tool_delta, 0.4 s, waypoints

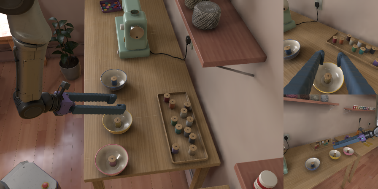R -111 951 768, 64 60 47, 60 0 -80, 46. Camera 1129, 1 75 66, 100 -1 0

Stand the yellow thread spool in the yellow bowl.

R501500499500500500500
